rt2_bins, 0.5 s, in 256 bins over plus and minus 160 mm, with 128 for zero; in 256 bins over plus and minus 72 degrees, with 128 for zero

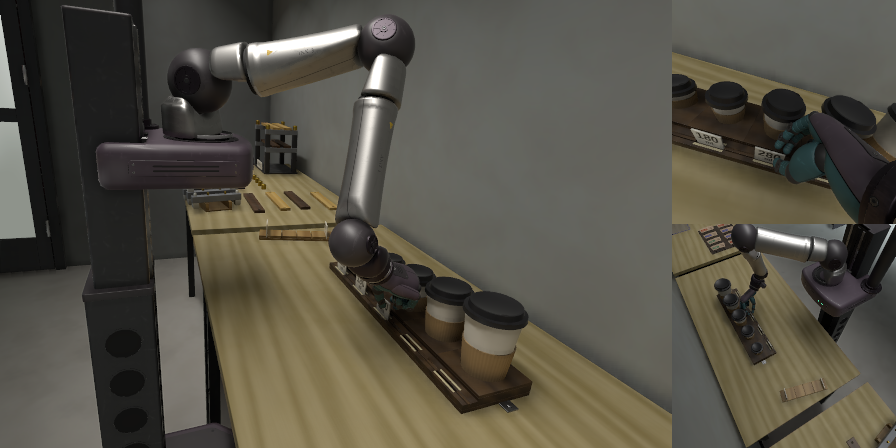R 398 -219 52, 12 41 -91, 99 -11 8, 12, tips 15 33 124, 24 60 126, 6 61 125, -10 40 66, -22 39 59. Base. Camera -17 -851 448, 39 87 -30, 92 -39 7

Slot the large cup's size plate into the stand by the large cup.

0 106 152 151 128 128 142 216 128 126 129 128 128 128 128 129 129 128 128 128 128 128 128 128 128 128
